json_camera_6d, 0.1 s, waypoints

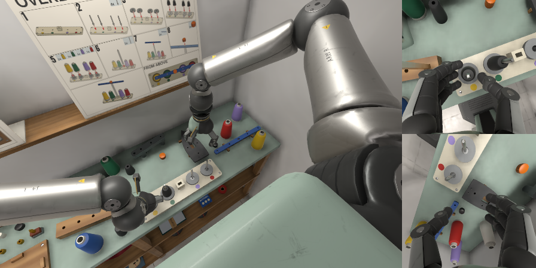R 2 28 749, 1 60 80, -94 -28 22, 65, tips 0 -42 145, 23 40 147, 0 40 146, -23 39 147. L -198 242 666, -10 20 97, 99 -10 12, 37, tips 0 26 145, 23 -20 145, 0 -29 147, -23 -22 146. Base. Camera 753, 0 -62 -78
{"right": {"position": [0.002, 0.028, 0.749], "rotation": [-0.350, 0.753, -0.557, -0.937, -0.276, 0.215], "gripper": 0.065, "thumb": [0.000, -0.042, 0.145], "index": [0.023, 0.040, 0.147], "middle": [0.000, 0.040, 0.146], "ring": [-0.023, 0.039, 0.147]}, "left": {"position": [-0.198, 0.242, 0.666], "rotation": [-0.122, -0.974, 0.191, 0.988, -0.100, 0.121], "gripper": 0.037, "thumb": [0.000, 0.026, 0.145], "index": [0.023, -0.020, 0.145], "middle": [0.000, -0.029, 0.147], "ring": [-0.023, -0.022, 0.146]}, "base": [0.000, 0.000, 0.000]}

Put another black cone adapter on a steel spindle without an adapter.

{"right": {"position": [0.002, 0.028, 0.749], "rotation": [-0.352, 0.751, -0.559, -0.936, -0.280, 0.213], "gripper": 0.064, "thumb": [0.000, -0.042, 0.145], "index": [0.023, 0.041, 0.147], "middle": [0.000, 0.040, 0.146], "ring": [-0.023, 0.039, 0.147]}, "left": {"position": [-0.202, 0.225, 0.636], "rotation": [-0.122, -0.975, 0.188, 0.988, -0.100, 0.121], "gripper": 0.042, "thumb": [0.000, 0.029, 0.145], "index": [0.023, -0.027, 0.146], "middle": [0.000, -0.030, 0.147], "ring": [-0.023, -0.027, 0.147]}, "base": [0.000, -0.001, 0.000]}
